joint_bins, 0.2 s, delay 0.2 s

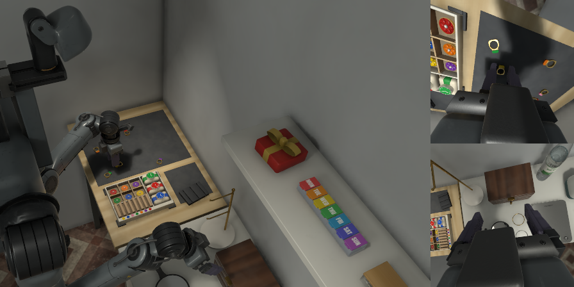R joints -7 -5 6 138 2 -95 -10, 441 -270 283, 59 0 -81, 0 -100 0, 94. L joints 3 -11 42 101 -65 -102 -150, 362 361 45, 0 0 -100, -12 99 0, 26. Torso joints 538. Base. Camera 86 -762 1382, 38 57 -73, 88 -46 10

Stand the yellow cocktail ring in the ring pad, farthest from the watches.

128 128 128 128 128 128 128 255 122 139 116 119 130 141 139 71 128 128 128 128
